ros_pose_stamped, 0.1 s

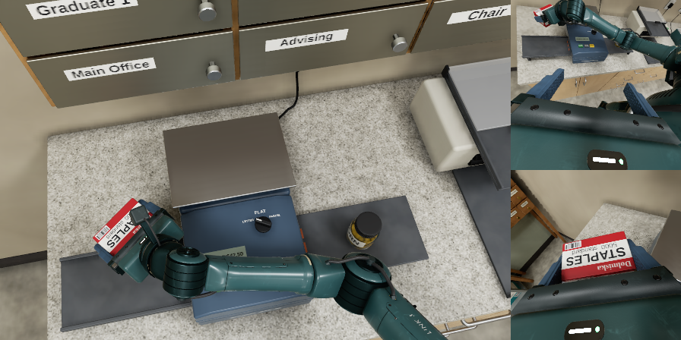R 698 -210 192, 84 -8 -54, -9 -100 2, 100. L 320 55 392, 25 -76 -60, -93 -37 8, 110. Camera 347 -107 999, 24 -37 -90, -83 -56 1
right_pose: {position: {x: 0.6982, y: -0.2100, z: 0.1916}, orientation: {x: 0.878, y: -0.033, z: 0.477, w: 0.029}}
right_gripper: {position: 0.0998}
left_pose: {position: {x: 0.3203, y: 0.0554, z: 0.3920}, orientation: {x: 0.750, y: -0.489, z: 0.349, w: 0.279}}
left_gripper: {position: 0.1100}

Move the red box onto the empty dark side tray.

right_pose: {position: {x: 0.6931, y: -0.1724, z: 0.1796}, orientation: {x: 0.875, y: -0.075, z: 0.475, w: 0.052}}
right_gripper: {position: 0.0899}
left_pose: {position: {x: 0.3201, y: 0.0556, z: 0.3921}, orientation: {x: 0.750, y: -0.489, z: 0.349, w: 0.279}}
